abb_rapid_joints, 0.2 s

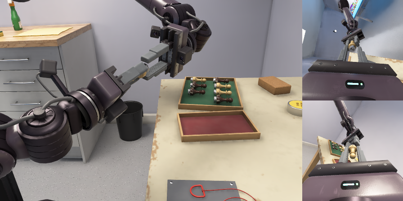R joints 67 6 -103 74 21 33 -149, 443 284 193, -14 98 15, 73 0 68, 26. L joints 25 92 -50 95 -9 75 159, 439 321 197, 14 -98 -13, -23 10 -97, 31. Torso joints 691. Camera 803 -10 350, -67 61 -43, 69 72 -5
T_ROB_R: MoveAbsJ [67.4,6.3,-103.4,73.6,21.1,32.7,-148.8], vmax, fine, tool0;
T_ROB_R: g_MoveTo 25.6;
T_ROB_L: MoveAbsJ [25.3,91.8,-50.4,95.1,-9.0,75.3,158.8], vmax, fine, tool0;
T_ROB_L: g_MoveTo 30.9;
Set_torso [690.7];

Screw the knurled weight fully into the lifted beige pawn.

T_ROB_R: MoveAbsJ [67.8,6.0,-104.3,73.1,22.3,32.9,-151.9], vmax, fine, tool0;
T_ROB_R: g_MoveTo 0.0;
T_ROB_L: MoveAbsJ [25.4,91.8,-50.4,95.2,-9.6,75.3,162.1], vmax, fine, tool0;
T_ROB_L: g_MoveTo 12.9;
